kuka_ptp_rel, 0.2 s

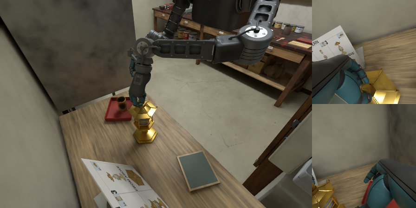R joints 11 16 -36 115 -3 -64 86, 533 -9 265, 30 64 -71, 90 -43 -1, 42, tips 15 8 124, 15 85 126, 7 44 74, -10 40 66. L joints 71 32 -80 80 52 -83 78, 628 174 253, -23 -12 -97, -84 -48 26, 21, tips 15 -29 124, 24 -65 126, 6 -66 125, -10 -41 61. Torso joints 530. Camera 847 652 690, -40 -63 -66, -84 55 -2

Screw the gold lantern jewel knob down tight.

R: PTP_REL {A1 -0.06, A2 0.00, A3 -0.02, A4 0.02, A5 -0.04, A6 0.01, A7 0.02}
R: GRIP(42.1)
L: PTP_REL {A1 0.54, A2 2.68, A3 -0.90, A4 0.75, A5 5.33, A6 8.88, A7 -22.38}
L: GRIP(6.5)
L: SET_thumb({thumb_x -0.2, thumb_y -2.5, thumb_z -0.8})
L: SET_ring({ring_x 0.0, ring_y -1.0, ring_z -1.9})
